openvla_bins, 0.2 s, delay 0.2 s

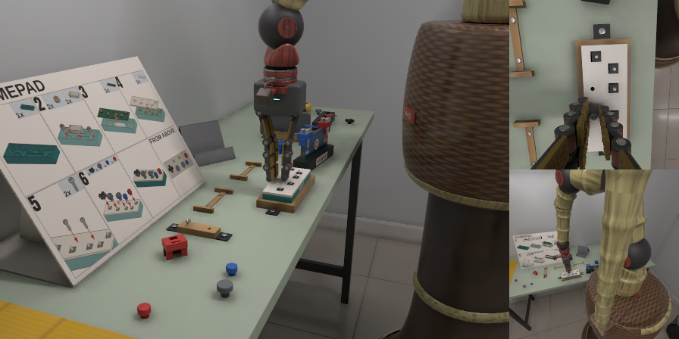R 49 1 932, 0 93 36, 94 12 -32, 13. Base. Camera 382, 0 -94 -35

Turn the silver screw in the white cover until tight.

127 128 128 128 48 99 24 128 128 128
